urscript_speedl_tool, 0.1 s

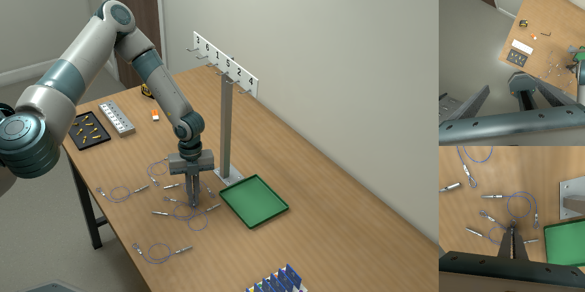R -66 1023 926, 4 98 -18, 98 0 19, 6. L -556 445 1247, 0 100 0, 92 0 -39, 128. Camera 1039, 1 65 76, 100 -1 0

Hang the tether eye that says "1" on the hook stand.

speedl(in_tool([-0.048, -0.037, -0.153, 0.05, 0.26, -0.01]), a=5) # right
rq_move(255) # right
speedl(in_tool([0.000, 0.000, 0.000, 0.00, 0.00, 0.00]), a=5) # left
rq_move(0) # left
